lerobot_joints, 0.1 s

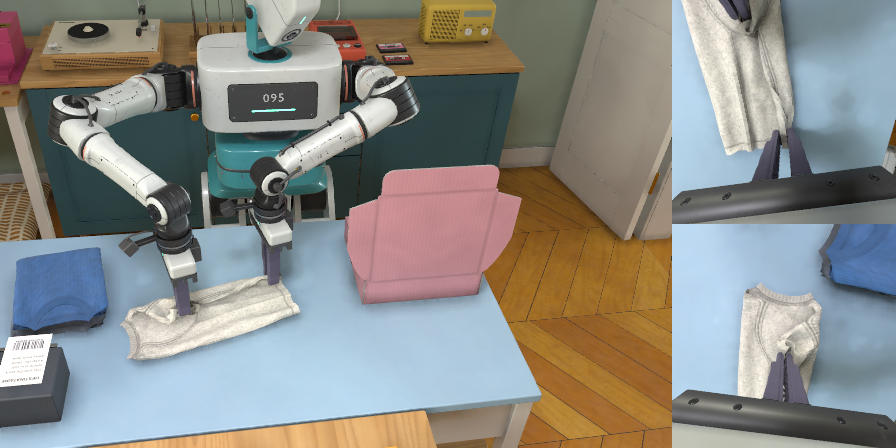R joints 106 36 -111 81 -75 80 -62, 538 -220 796, 0 1 -100, -97 -25 0, 3. L joints 111 1 -115 81 116 -71 -4, 453 -36 785, 0 0 -100, -97 -26 0, 14. Torso joints 209. Base. Camera 1535 -118 1788, -77 15 -62, 16 99 4
{"right_j1.pos": 105.8, "right_j2.pos": 35.6, "right_j3.pos": -111.2, "right_j4.pos": 81.5, "right_j5.pos": -75.2, "right_j6.pos": 80.3, "right_j7.pos": -62.4, "right_grip.pos": 2, "left_j1.pos": 110.7, "left_j2.pos": 1.0, "left_j3.pos": -115.1, "left_j4.pos": 81.1, "left_j5.pos": 115.7, "left_j6.pos": -70.7, "left_j7.pos": -4.1, "left_grip.pos": 11, "t1.pos": 209.3, "forward.pos": 0.0, "left.pos": 0.0, "turn_left.pos": 0.0}

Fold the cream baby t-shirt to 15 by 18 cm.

{"right_j1.pos": 105.8, "right_j2.pos": 35.6, "right_j3.pos": -111.2, "right_j4.pos": 81.3, "right_j5.pos": -75.1, "right_j6.pos": 80.3, "right_j7.pos": -62.5, "right_grip.pos": 3, "left_j1.pos": 110.6, "left_j2.pos": 1.0, "left_j3.pos": -115.1, "left_j4.pos": 80.9, "left_j5.pos": 115.6, "left_j6.pos": -70.8, "left_j7.pos": -4.4, "left_grip.pos": 11, "t1.pos": 209.3, "forward.pos": 0.0, "left.pos": 0.0, "turn_left.pos": 0.0}
